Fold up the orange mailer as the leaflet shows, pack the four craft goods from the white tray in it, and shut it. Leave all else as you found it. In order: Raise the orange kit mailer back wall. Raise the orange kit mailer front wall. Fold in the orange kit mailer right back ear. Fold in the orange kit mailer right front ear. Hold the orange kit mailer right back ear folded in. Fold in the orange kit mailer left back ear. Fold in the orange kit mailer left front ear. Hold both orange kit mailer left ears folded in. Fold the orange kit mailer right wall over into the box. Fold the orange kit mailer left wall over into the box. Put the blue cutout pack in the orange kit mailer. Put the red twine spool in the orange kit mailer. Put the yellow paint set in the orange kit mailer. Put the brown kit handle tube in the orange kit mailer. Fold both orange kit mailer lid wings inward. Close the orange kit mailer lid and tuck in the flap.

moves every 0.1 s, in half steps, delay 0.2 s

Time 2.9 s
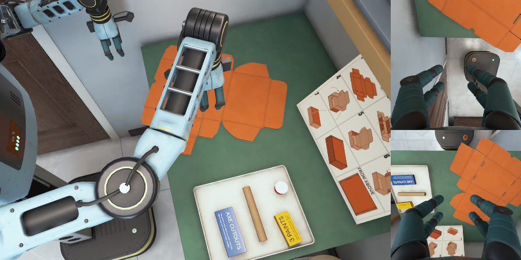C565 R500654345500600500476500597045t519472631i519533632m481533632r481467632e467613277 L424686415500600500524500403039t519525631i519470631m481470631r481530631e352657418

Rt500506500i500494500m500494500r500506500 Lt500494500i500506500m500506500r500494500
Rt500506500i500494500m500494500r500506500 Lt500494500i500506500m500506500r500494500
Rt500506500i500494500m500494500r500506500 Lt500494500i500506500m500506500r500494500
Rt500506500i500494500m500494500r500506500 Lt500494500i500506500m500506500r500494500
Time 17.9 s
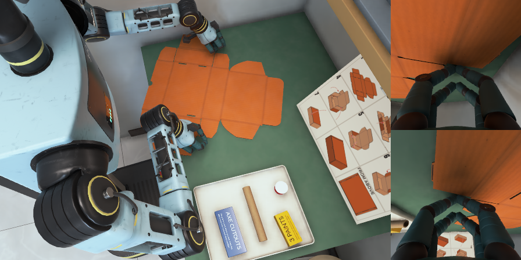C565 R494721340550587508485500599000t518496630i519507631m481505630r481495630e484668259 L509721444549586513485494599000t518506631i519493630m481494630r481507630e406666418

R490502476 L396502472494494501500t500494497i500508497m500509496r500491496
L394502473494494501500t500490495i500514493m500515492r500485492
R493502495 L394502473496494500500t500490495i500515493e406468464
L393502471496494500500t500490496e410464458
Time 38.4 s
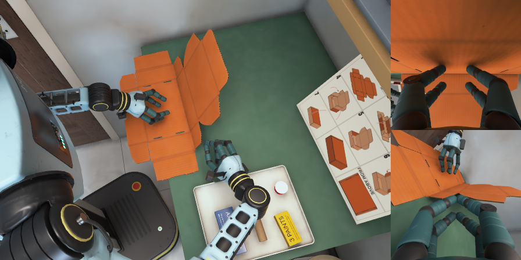C565 R503705332454527584534418545000t518495630i519508630m481507630r481494630e481661234 L460719374574565517477500597035t519526631i519475631m481474631r481527631e346668351

R492498497506488472500t500487501i500511501m500510501r500489501 L497482504495500512500
R487496496508484462500t500475501i500523501m500523501r500477501 L501478511488502521500i500493501
R485494492508482458500t500474501i500525501m500525501r500475501 L505480515483504529500t499500500i500500499
R483494493509482455500t500483500 L506490517478506536500t499499500i500504499
R483494493510482457500i500508499 L507496519476506541500i500505499e568528551
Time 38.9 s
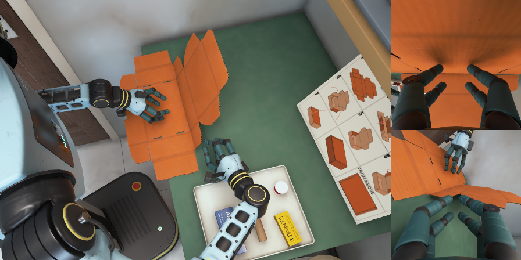C565 R502705332453532582519412545029t518477632i519522632m481520631r481479632e481660232 L461717375568572514478502597043t519527631i519468633m481474631r481527631e349670355

R483496493510482457500t500498499 L507498519474506542500t500499500i500504499e578528548
R483496493510482457500 L507498519474506542500e585524544
R483496493510482457500t500501500 L507500519476508541500e589518547
R483494493508482458500 L507500519477508543500e592512545
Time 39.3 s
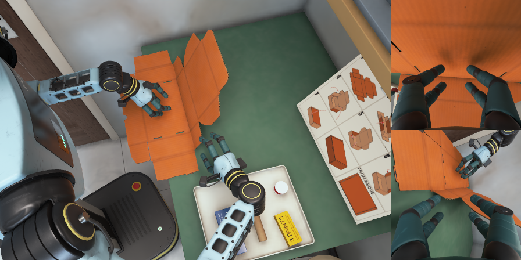C565 R500704331454539580495409541052t518466631i519534631m481533631r481467632e481659230 L461717377553585503479509597038t519527631i519473632m481474631r481526631e357674361

R483494493508482458500i500499500r500501500 L508500521475508544500
R483494493508480458500 L510500520474506542500
R483494493510480457500e504484480 L510500520474506542500
R483494493510482457500 L509500518478506540500
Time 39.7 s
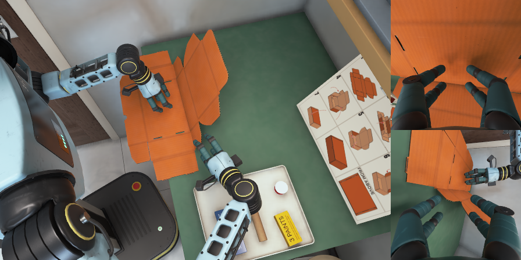C565 R497704330456547577468412535051t518466631i519534631m481533631r481466632e480657226 L462718380531595489480517596036t519526631i519474631m481474631r481526631e372676368

R483496493510482457500 L505500513485504528500
R483494493510482457500 L501498506492502515500
R481494494510482457500
R481494494510482457500
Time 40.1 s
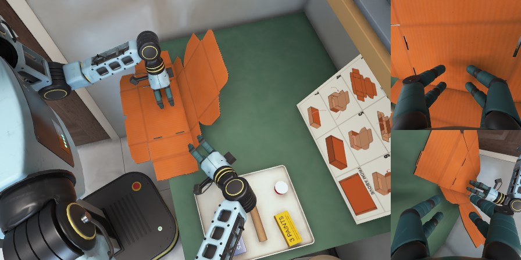C565 R495703328461554575441423525050t518467631i519533631m481534631r481467632e480654222 L464718383507597476478525594036t519526631i519474631m481474631r481526631e387675375

R481494494508482458500
R481496494508482458500
R481496494507482456500
R481496494507482456500
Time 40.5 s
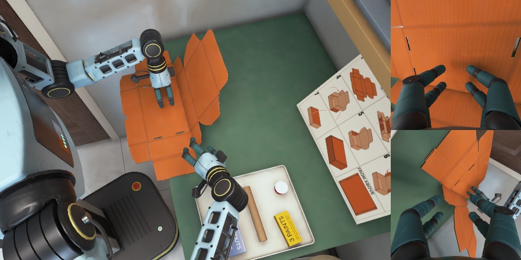C565 R493702327467559574423438515050t518467631i519533631m481534631r481467632e480652219 L464718383506597475478526594036t519526631i519474631m481474631r481526631e388675375

R479496493507482456500
R477496494505482457500
R475498495503482456500
R473498496501482457500
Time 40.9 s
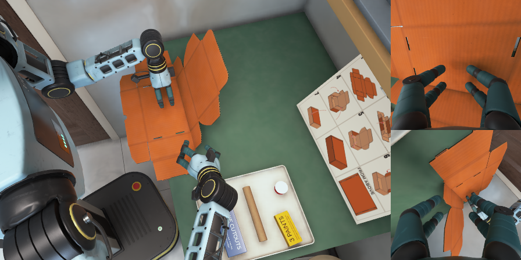C565 R490702326475563573409459505050t518467631i519533631m481534631r481467632e479649216 L464718383506597475477526594036t519526631i519474631m481474631r481526631e388675375

R469498496500484455500
R462500497496484457500
R454502498490488458500
R445506503482494460500
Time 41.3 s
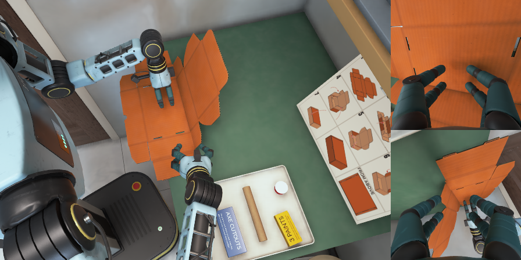C565 R486702325484568572402483495050t518467631i519533631m481534631r481467632e479647213 L464718383506597475477526594036t519526631i519474631m481474631r481526631e388675375

R440508506474502466500
R437510509467508470500
R436510510462512474500
R437510512463514476500
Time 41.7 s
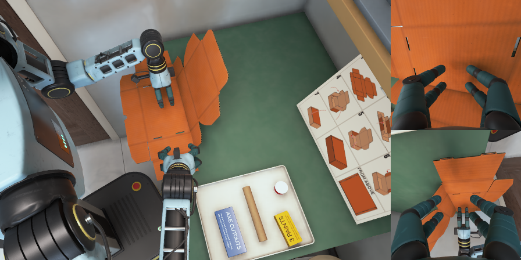C565 R478703325497576565401505490050t518467631i519533631m481534631r481467632e474652214 L464718383506597475477526594036t519526631i519474631m481474631r481526631e388675375

R454506507473512482500
R473502505
hold
hold
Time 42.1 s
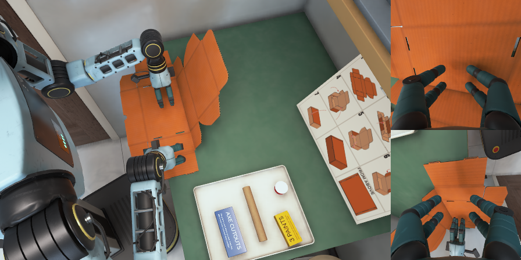C565 R468705327512587548402517494050t518467631i519533631m481534631r481467632e467664224 L464718383506597475477526594036t519526631i519474631m481474631r481526631e388675375

R499500498
hold
hold
hold
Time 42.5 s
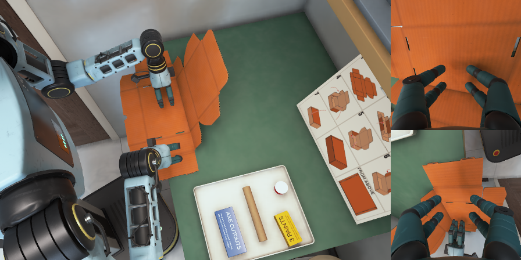C565 R467706327514588546402518495050t518467631i519533631m481534631r481467632e466665226 L464718383506597475477526594036t519526631i519474631m481474631r481526631e388675375

hold
R496498497 L498500501
hold
hold
hold
R499500498
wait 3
L500498500 B499501499
